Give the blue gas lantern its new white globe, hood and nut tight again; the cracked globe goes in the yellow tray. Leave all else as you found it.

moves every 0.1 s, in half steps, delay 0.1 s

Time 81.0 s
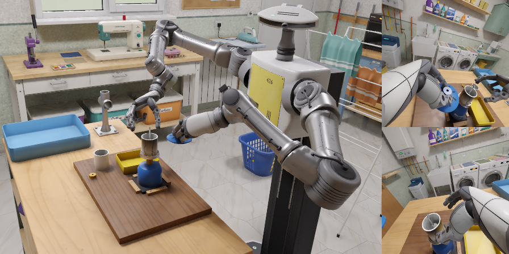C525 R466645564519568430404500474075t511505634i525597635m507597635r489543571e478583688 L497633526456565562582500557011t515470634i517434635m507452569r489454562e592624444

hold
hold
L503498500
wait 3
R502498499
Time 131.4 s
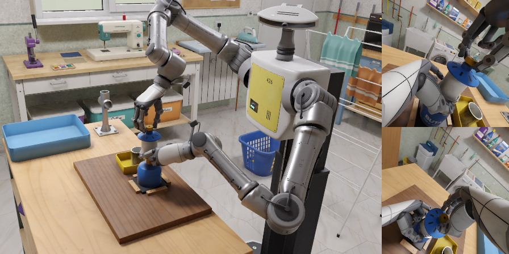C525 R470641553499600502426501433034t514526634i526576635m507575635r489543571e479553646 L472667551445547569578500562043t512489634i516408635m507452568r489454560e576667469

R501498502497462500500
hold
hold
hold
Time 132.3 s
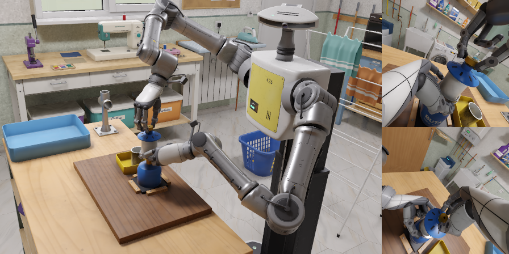C525 R470641553499600501444500417027t515529634i526572635m507572635r489543571e477557654 L472667551445547569578500562043t512489634i516408635m507452568r489454560e576667469

Rt501515495i499498498m500499498r500500498
Rt503528489i498492496m499493495r500500497
Rt504536484i498486494m499486493r500500497
Rt503533485r500500497
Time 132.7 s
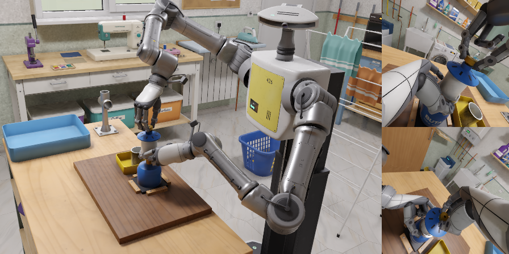C525 R470641553499600501444500417019t516533633i525568634m507568634r489543570e477557654 L472667551445547569578500562043t512489634i516408635m507452568r489454560e576667469

R503498500500504500500t504534485i498484494m500486494r500500497
R504498499500522500500t503533486i498484495r500500497
R503498498500544500500t503533485r500500497
R502498496500574500500t503534485r500501497e517464428
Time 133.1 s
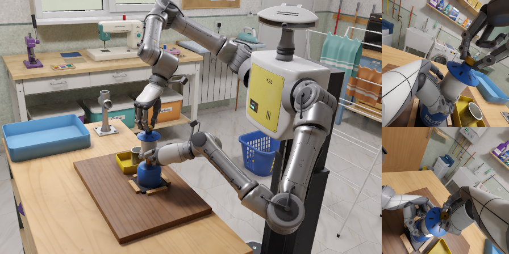C525 R470641553500600501439500421017t516535633i525567634m507567633r489544566e477556653 L472667551445547569578500562043t512489634i516408635m507452568r489454560e576667469

R500498497500596500500t503534485r500501497
R500498497501608502500t503534485r500501497
R500498497501610502500t503534485r500501498e525482384
R502498499502610503500t503534485
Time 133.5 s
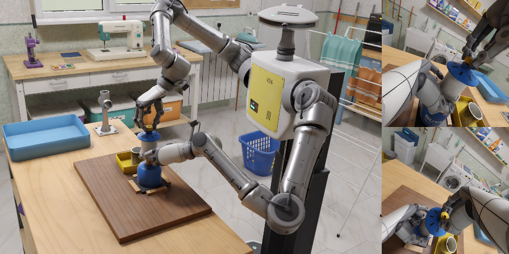C525 R470641553501600500408501462017t516534633i525567634m507567633r489544563e481550637 L472667551445547569578500562043t512489634i516408635m507452568r489454560e576667469

R503498500502610503500t503534485r500502499
R501498502501610502500t503534484
R500498500501610502500t503534484
R500500503502610499500t503534485e506538429
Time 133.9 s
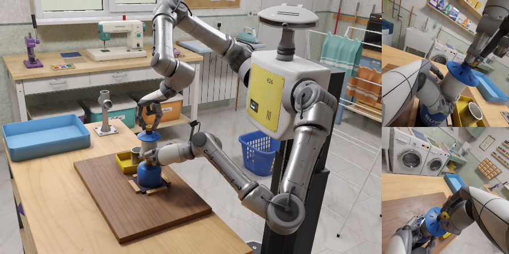C525 R470641553500600500412500547017t516535633i525567634m507568633r489546560e485550617 L472667551445547569578500562043t512489634i516408635m507452568r489454560e576667469

R501500502502610499500t503534485
R501498502500610500500t503533485
R500498503500610500500t503533485m499486494
R500498503500610500500t503533485i498483494 Lt501487499
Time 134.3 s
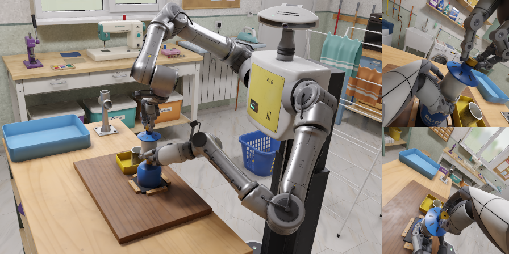C525 R471641552500600500461500592017t516535633i525568635m507568634r489547560e485558606 L472667551445547569578500562043t512489634i516408635m507452568r489454560e576667469

R500500503500610500500t503533485
R502500503499608498500t503533485e475544513
R502498503499608498500t503533485
R502498503499610498500t503533485 Lt501486499
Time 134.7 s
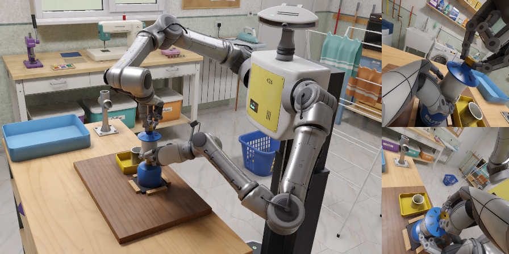C525 R470641552500600500538500593016t516535633i526568635m507568634r489547560e481568606 L472667551445547569578500562043t512489634i516408635m507452568r489454560e576667469

R501500504499610498500t503533485
R501500504497608500500t503533485
R502498503497608500500t503533485e476494584 Lt501486499
R502498503497610500500t503533485 Lt501486499
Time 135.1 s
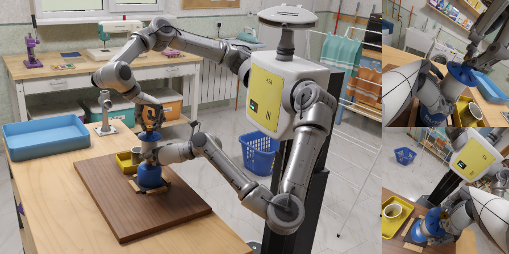C525 R470641553500600500595500530016t516535633i526568635m507568634r489547560e475571618 L472667551445547569578500562043t512489634i516408635m507452568r489454560e576667469

R504498502497608500500t503533485 Lt501486499
R504498502497600500500t503533485 Lt501486499
R501498502497590500500t503533485 Lt501486499
R501498502497578500500t503533485 Lt501486499
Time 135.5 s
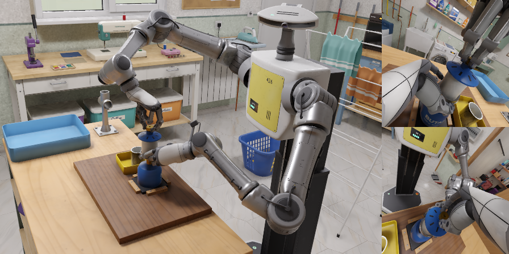C525 R470641553500600501593501464016t516535633i526567635m507567634r489547560e473566637 L472667551445547569578500562043t512489634i516408635m507452568r489454560e576667469

R503498500497568500500t503533485 Lt501486499
R503498500498558501500t503533485i496483493e515472534 Lt500486499
R502498499498548501500t503533485 Lt500486499
R502498499498538501500t503533485 Lt500486499
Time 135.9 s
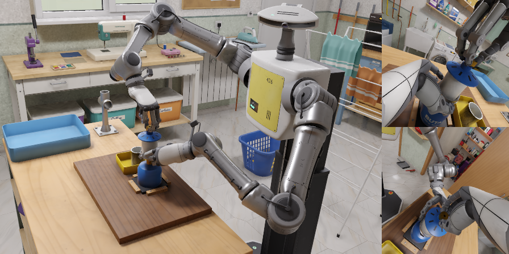C525 R470641553500600500558500418016t516535633i526567634m507568634r489547560e475560649 L472667551445547569579500562043t512489634i516408635m507452568r489454560e576667469

R502498499498530501500t503533485i497484494 Lt500486499
R502498499498518501500t503534485 Lt500486499
Rt503534485 Lt500486499
Rt503534485 Lt500486499
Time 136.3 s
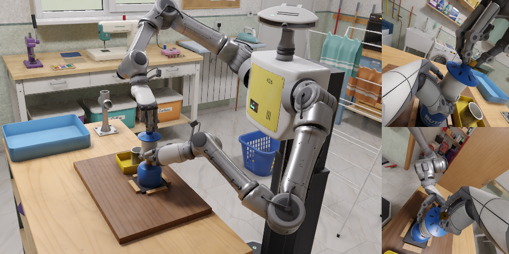C525 R470641553500600500539500408016t516535633i527566634m507568634r489547560e477557652 L472667551445547569579500562043t512489634i516408635m507452568r489454560e576667469

Rt503534485 Lt500486499
Rt502526490i497488496m499490496 Lt500489500i501512500
R503498500t500509498i499496499m500496499 L502498503t500496500i500504500
Rt500499500i500501500m500501500 Lt500501500i500499500
hold
Ri500501500m500501500 Lt500501500i500499500
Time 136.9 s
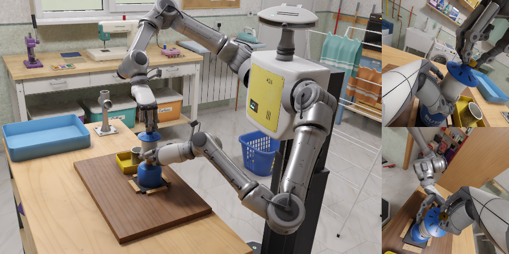C525 R470641553500600499538499408019t516532634i527567634m507568634r489547560e477557652 L472667551445547569579500562045t512490634i516407635m507452568r489454560e576667469

R503498500t500501499i500501500m500502500 L503498500t500501500
Rt500499499i500503500m500504500 Lt500503500i500497500
Rt499493499i500508500m500508500r500499503 L506496495t499507500i500493500m500501504r500501503
R503496500t498489500i499511500m500511501r500499506 L512490489t498510500i500491500m500502507r500501506
R503488500t498487501i499513501m500513502 L523480474t498511500i500490500m500501509
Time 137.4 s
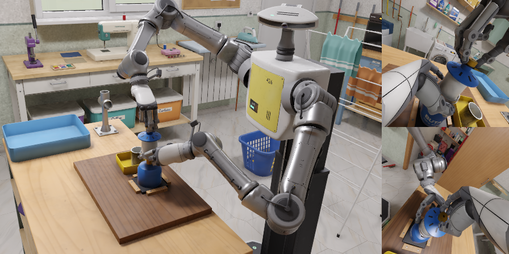C525 R470641553500600499538500408024t515530633i527570635m507571634r489547560e477556652 L472667551445547569578500562049t512493634i516404635m507452568r489454560e576667469

R503476500t498489501i499512501m500513501r500499506 L534472461t498509500i500492500m500500507r500501506
R502452503t498490501i499512501m500512501r500498505 L544466448m500499505r500501505
R500430510t498491500i499511500m500511500r500498504 L553462440m500500503r500502504
R491418531i500507500m500507500 L558462433m500500502r500501503
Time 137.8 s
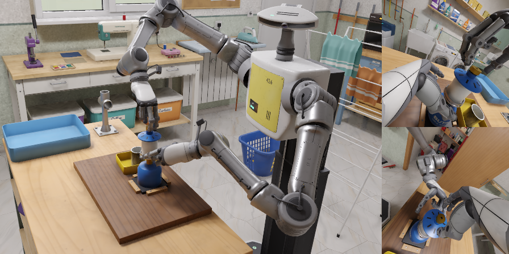C525 R470636553500600499538500408057t513515634i526587636m507588635r489545569e479554652 L479662543445547569578500562068t509506634i516391635m507453578r489455568e583661462

R484420553i500503500m500502500r500500501 L558466433
R479436567r500500501 L552472443
R478452568t500499500 L542474452
R481470553 L528482467
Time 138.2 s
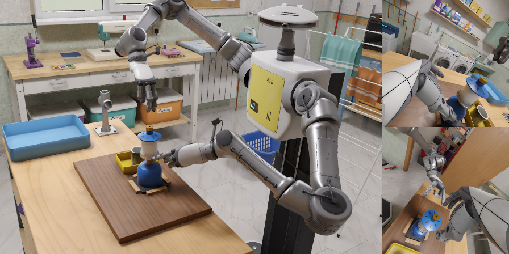C525 R468622560499600499538499408069t512509634i526594636m507594635r489544571e484548662 L489656531445547569578500562068t509507634i516391635m507453580r489456571e599649451

R487482534 L518490480
R493492515 L510496490
R499496506
hold
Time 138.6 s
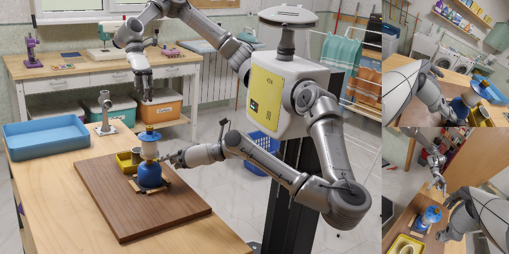C525 R464616569500600499538499408070t512508634i526594636m507594635r489544571e486547668 L494653524445547569578500562068t509507634i516391635m507453580r489456571e606642448

hold
hold
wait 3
L501498504
hold
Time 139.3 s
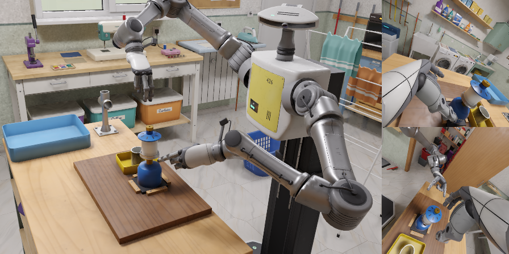C525 R464616569500600500538500408070t512508634i526594636m507594635r489544571e486547668 L495653524445547569578500562068t509507634i516391635m507453580r489456571e606642447

hold
hold
hold
hold
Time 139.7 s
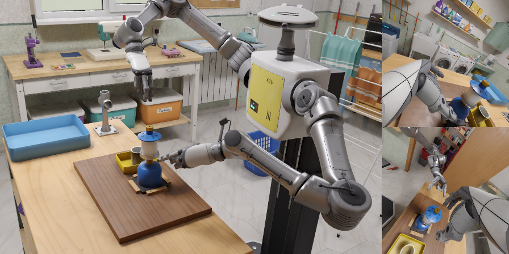C525 R464616569500600500538500408070t512508634i526594636m507594635r489544571e486547668 L494653524445547569578500562068t509507634i516391635m507453580r489456571e606642448

hold
hold
hold
hold
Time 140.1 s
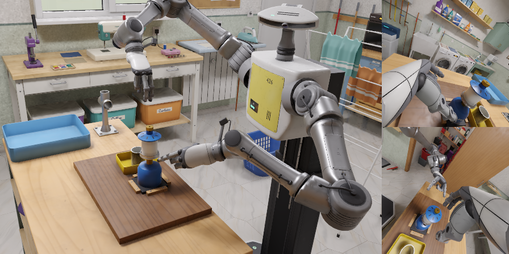C525 R464616569500600500538500408070t512508634i526594636m507594635r489544571e486547668 L494653524445547569578500562068t509507634i516391635m507453580r489456571e606642448

done
